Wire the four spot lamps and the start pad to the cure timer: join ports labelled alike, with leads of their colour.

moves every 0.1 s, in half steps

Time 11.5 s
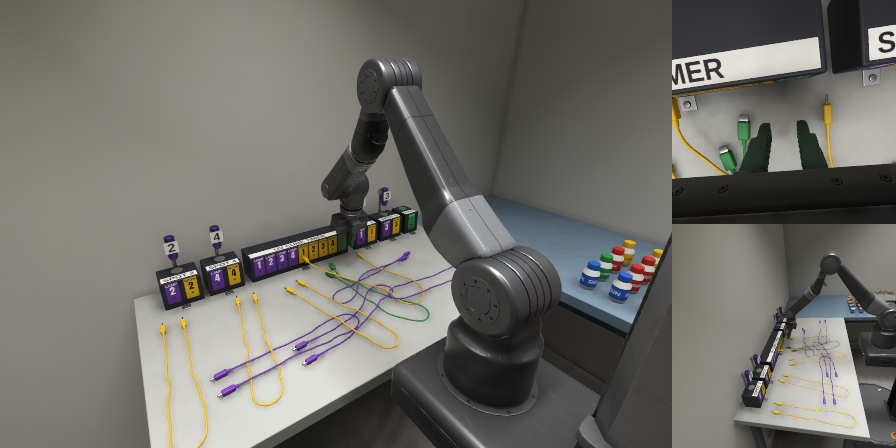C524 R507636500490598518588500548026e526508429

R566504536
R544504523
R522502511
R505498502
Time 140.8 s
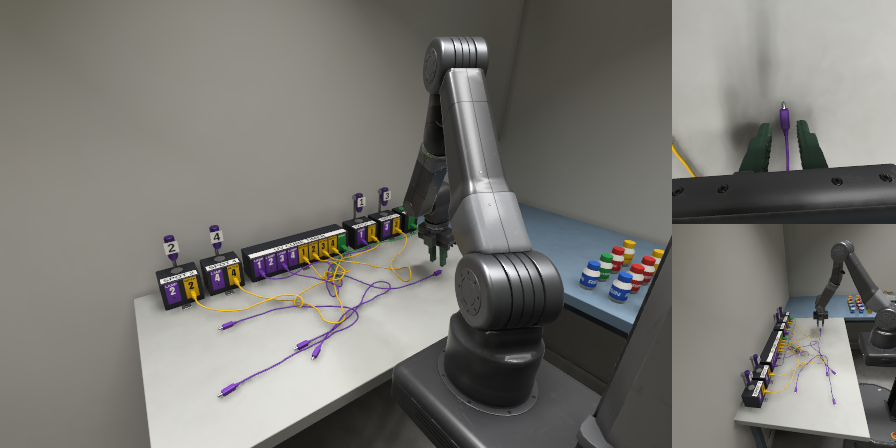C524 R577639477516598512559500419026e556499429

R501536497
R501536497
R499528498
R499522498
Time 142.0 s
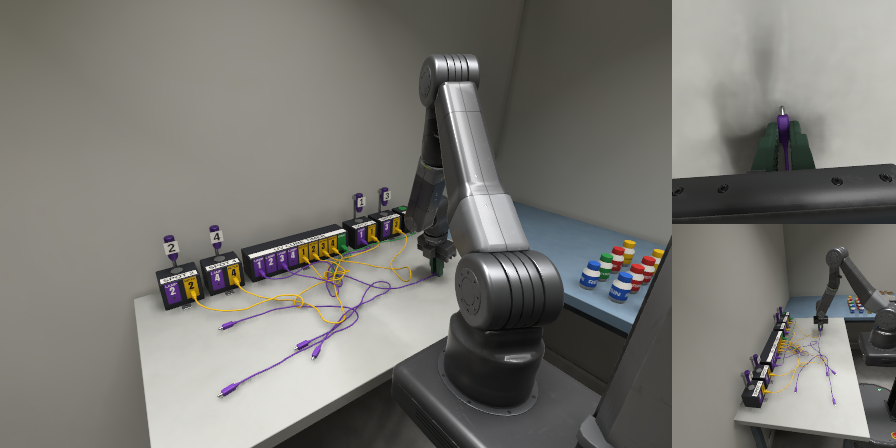C524 R577649476516598512559500419011e556507436

hold
hold
R495476504
R491454510500496500500
R486436514500480500500
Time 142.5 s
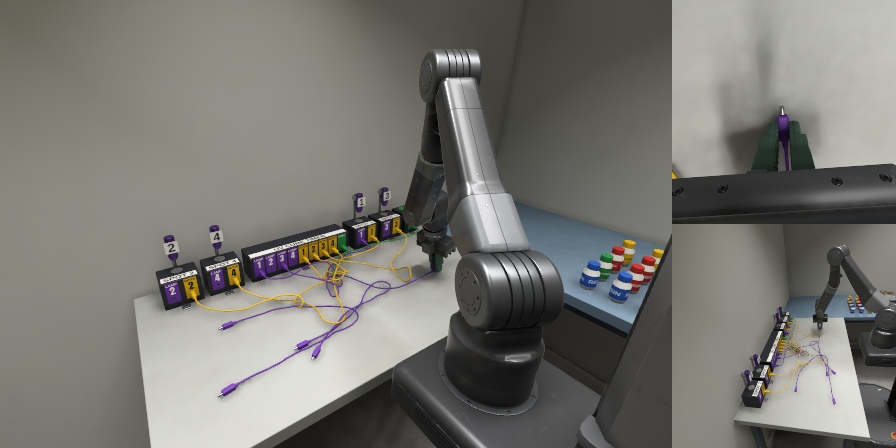C524 R576644478516598512560500420010e555503433

R483428522500464500500
R478430532500456500500
R477442539500452500500
R474456547500448500500
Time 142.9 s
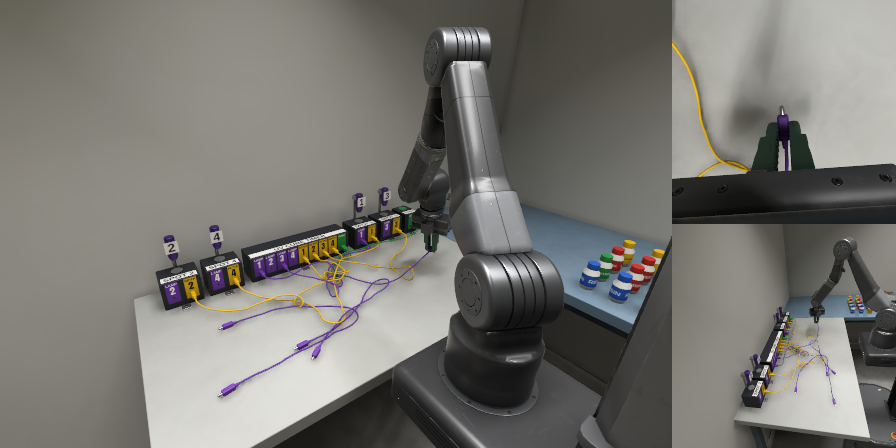C524 R571630485511598516582500443010e555496424

R472468554500446500500
R472480559500446500500
R472490561500446500500
R472498561500444500500
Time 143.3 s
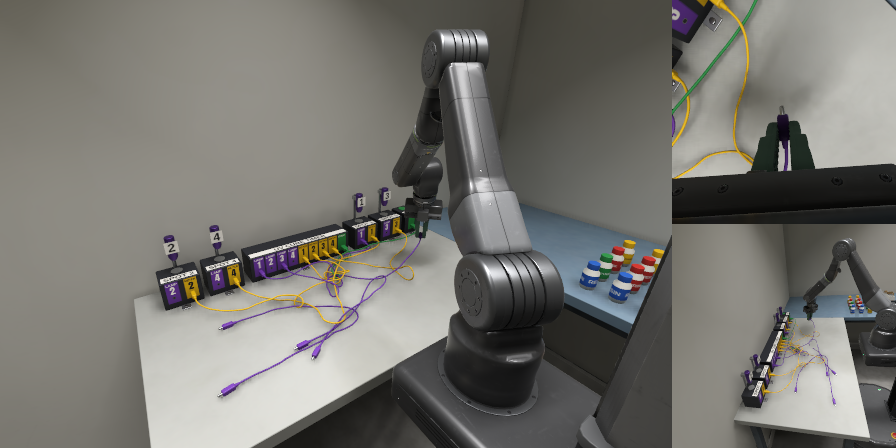C524 R565625498504598519598500481010e554497427

R472504561500444500500
R472506561503444501500
R471508561503446501500
R471518563500448500500
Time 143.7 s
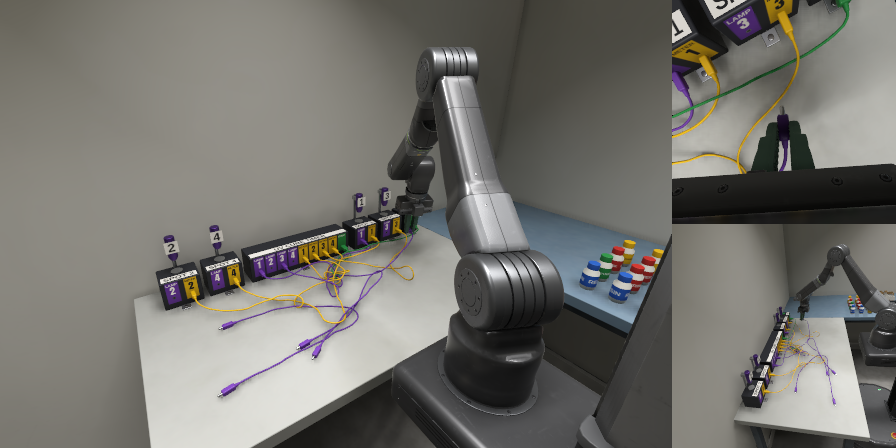C524 R559627512495598519597500523010e553504434

R471530561500452500500
R471544557502460499500
R474552549502470499500
R482550535501484502500
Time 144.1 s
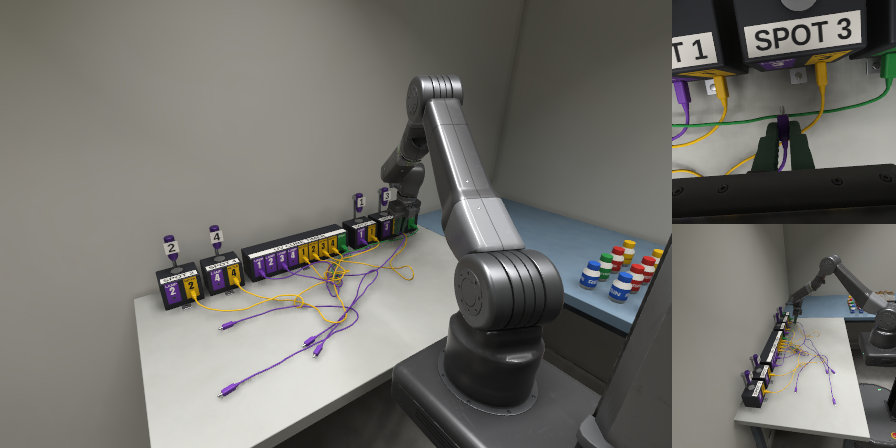C524 R553636525490598517586500551010e551518445

R489538522
R495518509502500499500
R496504501
hold
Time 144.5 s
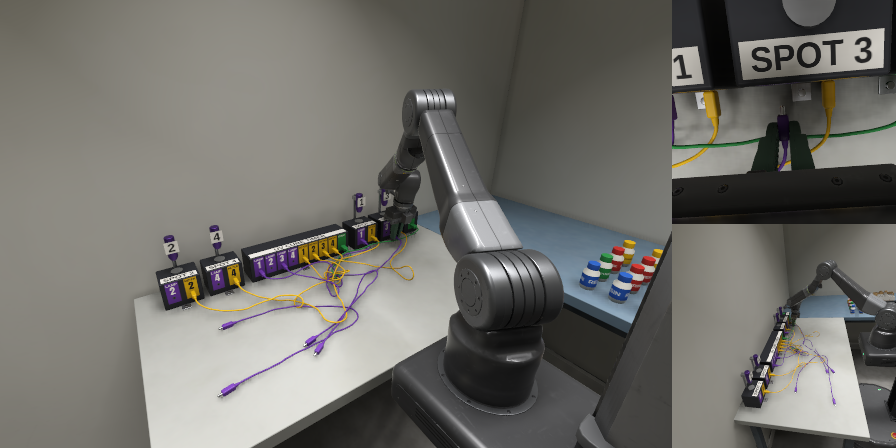C524 R551642528489598517585500553010e551523449

hold
R494498507
R488496518
R485498523
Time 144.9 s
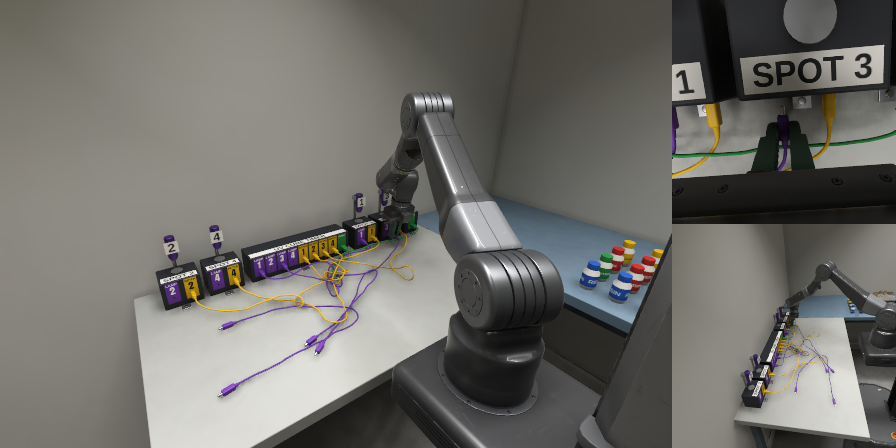C524 R550642531490598517585500553010e550524449

R484498524
R486498519
R489498515
R488498518
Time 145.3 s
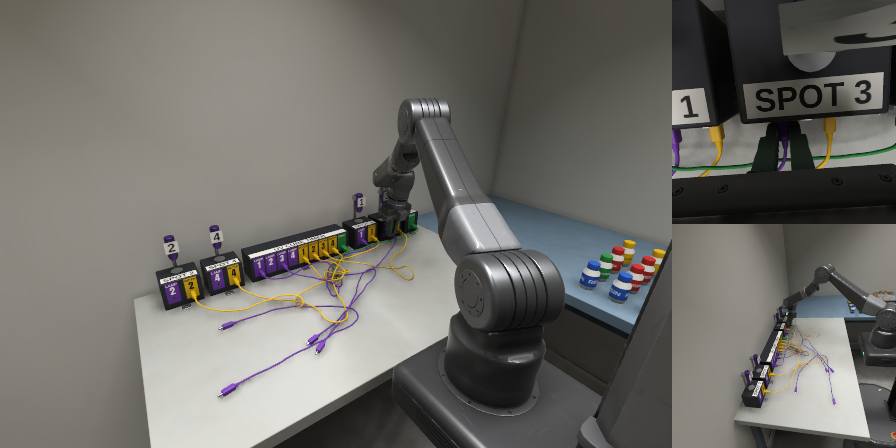C524 R548642534490598515585500553010e548528451

R485498521
R487498520
hold
hold
R497498503
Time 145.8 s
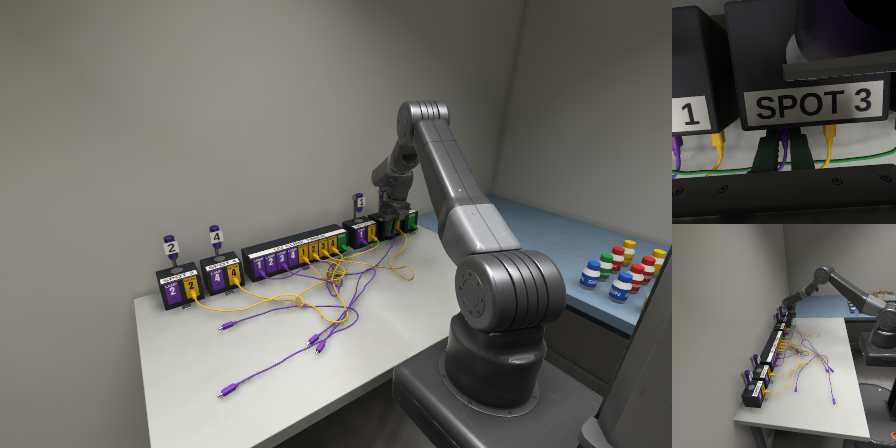C524 R547642535490598515585500553010e548529452

R502498495
R501498493
hold
hold
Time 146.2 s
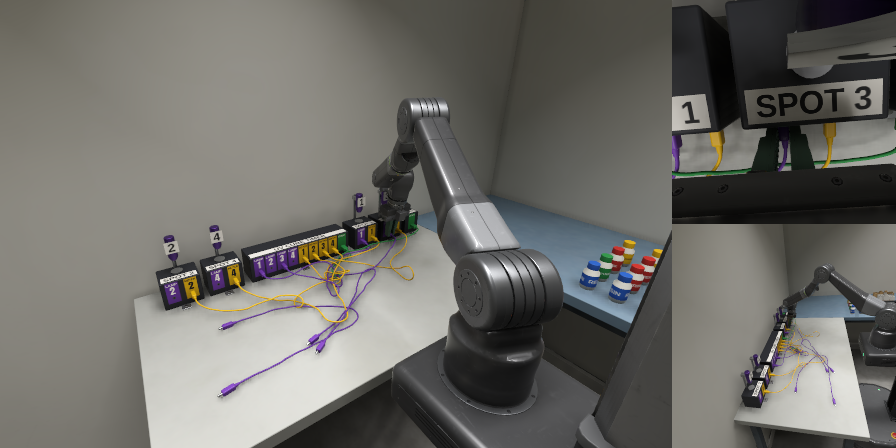C524 R547642535490598517585500553010e548527451

R500498494500500500516
hold
hold
hold
hold
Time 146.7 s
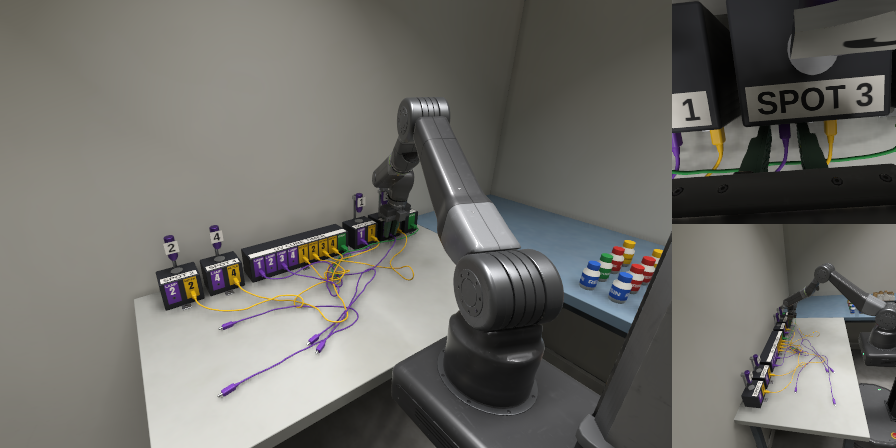C524 R547642534490598517585500553026e548527451

hold
R502484495
R504460490
R502440478500496500500
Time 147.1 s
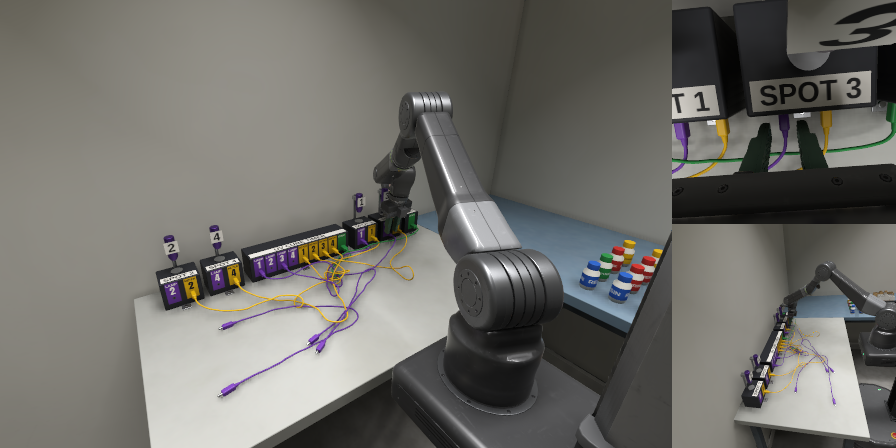C524 R548636533490598517585500553026e549524449

R494434464500488500500
R484442448500482500500
R473460433500480500500
R462480420500474500500
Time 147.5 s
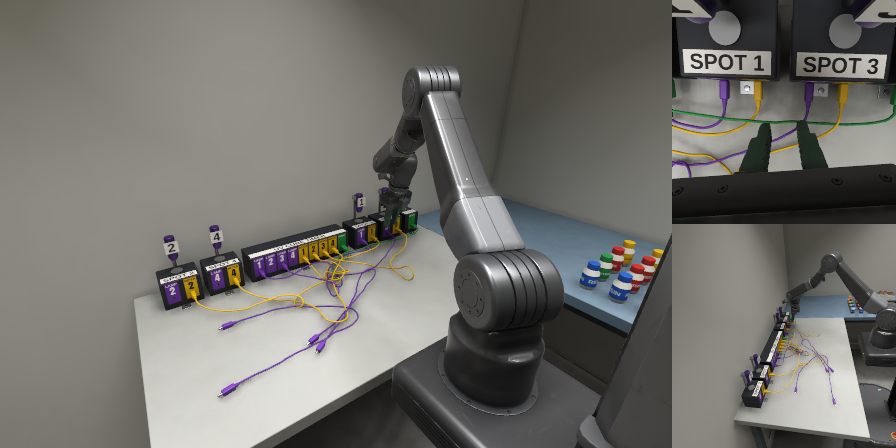C524 R544626521487598516577500564026e548512440

R453494409500468500500
R451500405500464500500
R451500405498462501500
R451500405498460501500
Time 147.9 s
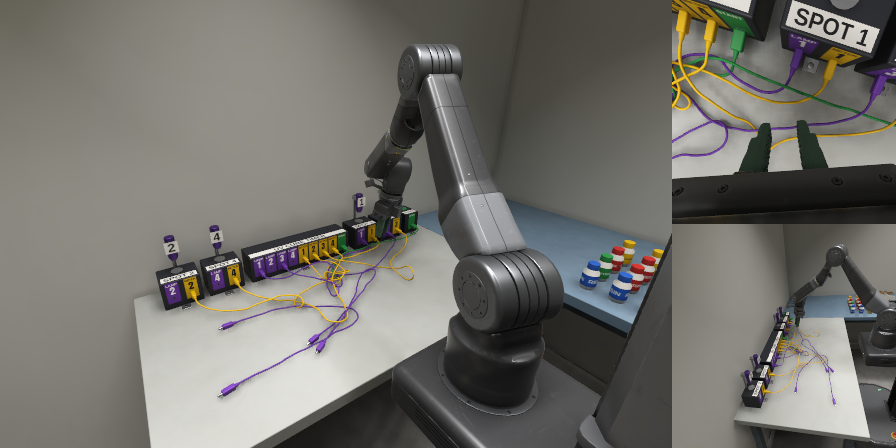C524 R533626500483598511555500583026e544502430

R452500407500458500500
R453500409500458500500
R453502409498456501500
R454502411500456500500
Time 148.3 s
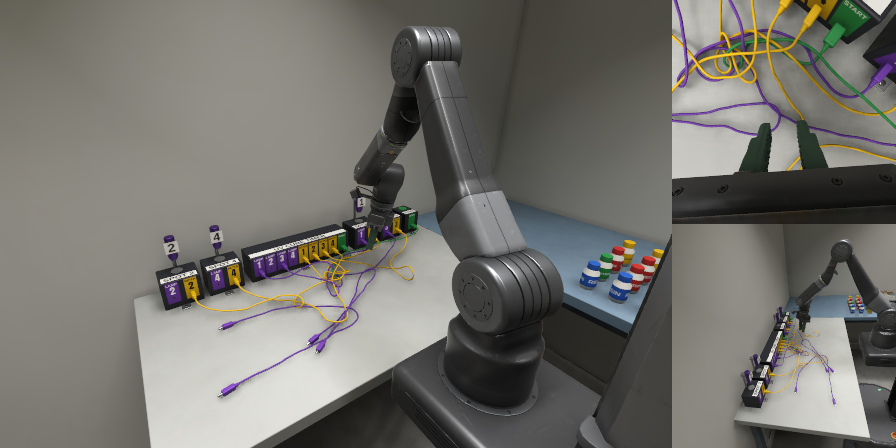C524 R522627480481598505525500597026e539496421

R454500411500456500500
R454500411498456501500
R454500413500454500500
R456500412500454500500
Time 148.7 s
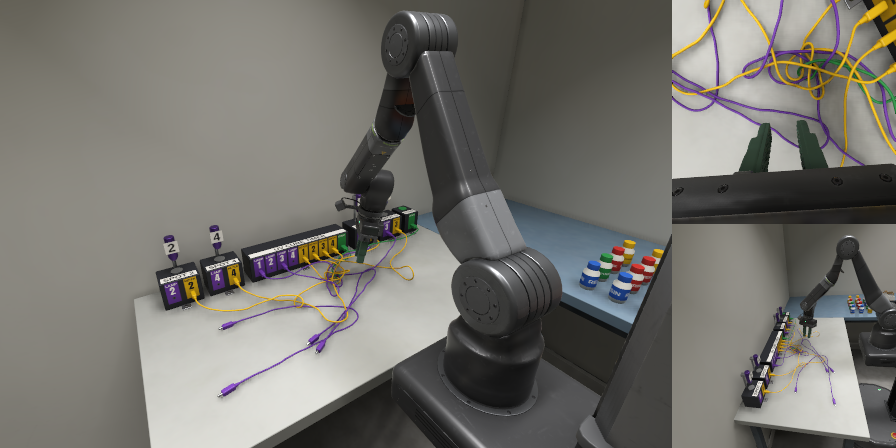C524 R512627461480598499490499600026e534492413

R456500410498456501500
R454502411498456501500
R454504411500458500500
R453506409500458500500
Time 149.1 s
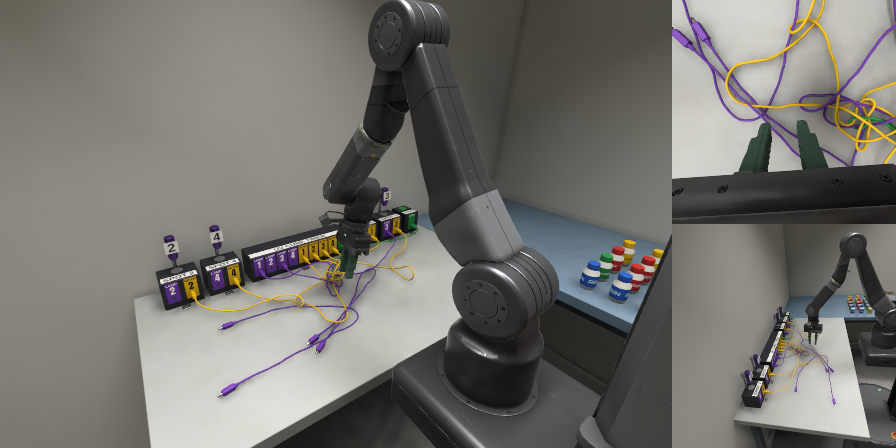C524 R501628441482598492458500591026e528489404

R454512406500460500500
R454518406498462501500
R452520407498462501500
R453526409500466500500
